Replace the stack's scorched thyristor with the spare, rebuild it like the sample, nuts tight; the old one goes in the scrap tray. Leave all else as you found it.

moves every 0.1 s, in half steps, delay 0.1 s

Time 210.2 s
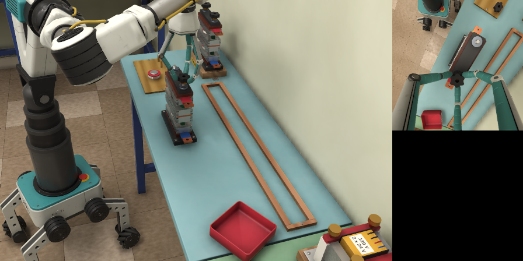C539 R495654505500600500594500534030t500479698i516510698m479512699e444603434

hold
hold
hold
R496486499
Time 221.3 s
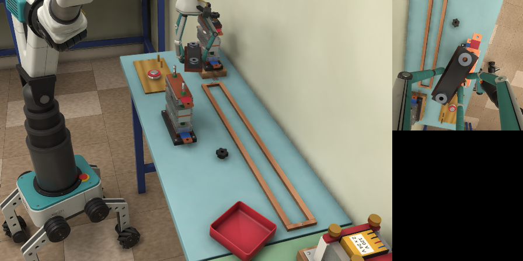C539 R502648524500600500400500505048t500459699i517518697m482518697e445562459

R584494558502552498500e577496563
R584498558502552498500e578504561
R584504556502552498500e576510559
R580516554499552496500e575510563
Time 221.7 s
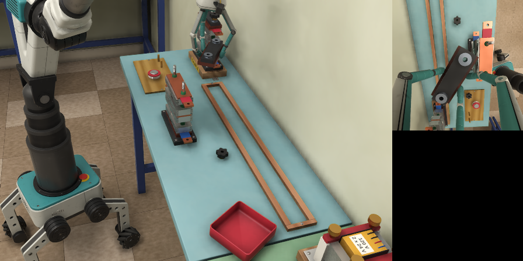C539 R516648534500600500406500534048t500459699i517518697m482518697e457561470

R573530551500552498500e574520557
R562550545500552498500e569530548
R551566536502552498500
R536582526502550498500
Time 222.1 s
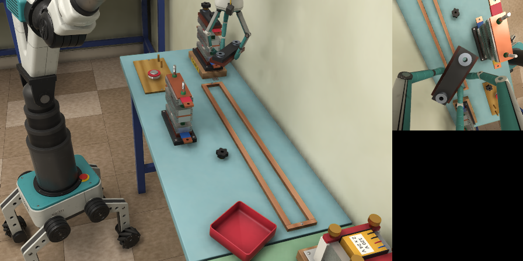C539 R529655542500600499420500560048t500459699i517518697m482518697e468564480

R522588517502550498500
R509592509500552498500
R501596504500552498500
R496598501500552498500
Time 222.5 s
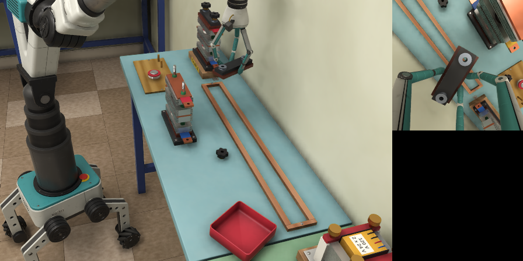C539 R533670545500600500440500580048t500459699i517518697m482518697e474566485

R496598501500550498500
R496598499500544498500
R496598501500536498500
R496594501500524498500
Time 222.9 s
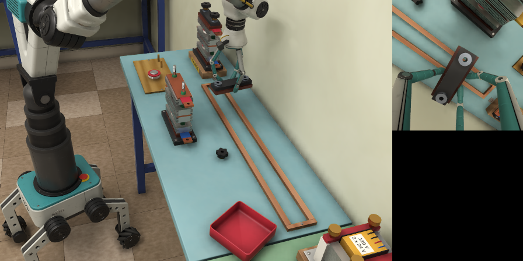C539 R533687545500600500464500593048t500459699i517518697m482518697e479569490

R496582501
R496562501
R496544501
R496528501
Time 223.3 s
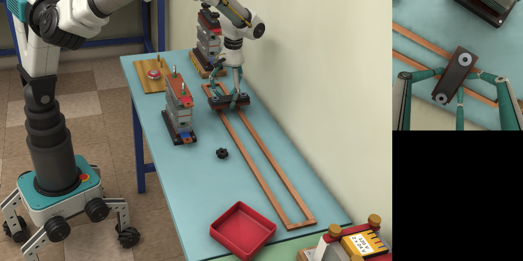C539 R533701545501600500471501596048t500459699i517518697m482518697e483574493

R496520501
hold
hold
hold
